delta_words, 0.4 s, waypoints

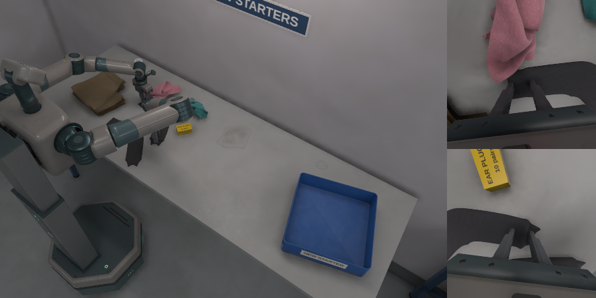R -348 1551 1321, 0 100 0, -12 0 -99, 38. L -449 1550 1605, 0 100 0, 74 0 -67, 44. Base. Camera 1565, 2 78 63, 100 -2 0

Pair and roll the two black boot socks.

R right 1 down 3 away 4 ccw 1 close 10 L right 3 down 3 near 3 tipaway 0 close 17 B500499500
